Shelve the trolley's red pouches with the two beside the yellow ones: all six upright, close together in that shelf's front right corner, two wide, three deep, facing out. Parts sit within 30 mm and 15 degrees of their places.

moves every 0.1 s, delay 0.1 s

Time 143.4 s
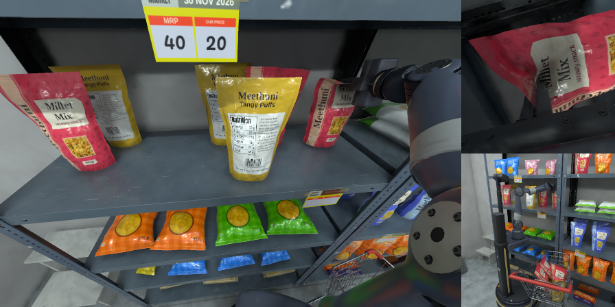C538 R591531380492521598501598479002e550530251 E513538

R500504499
R500504499
R500504499
R500504499
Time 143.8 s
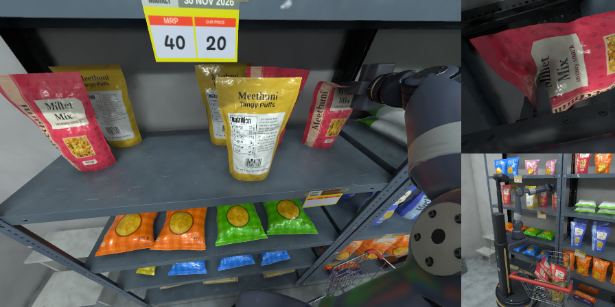C538 R591533379492521598501598479002e550530251 E513538

R500505499
R500505499
R500497499
hold
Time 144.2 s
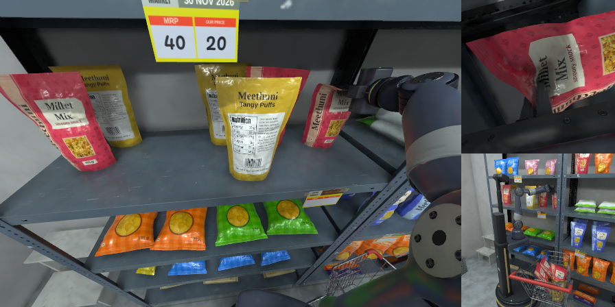C538 R591535379492520598501598480002e550530251 E513538

hold
hold
hold
hold
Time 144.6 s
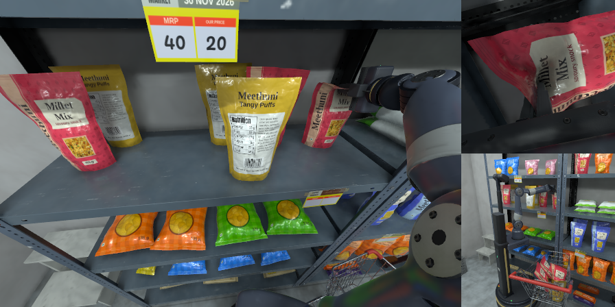C538 R591534379492520598501598480002e550530251 E513538

hold
hold
hold
hold
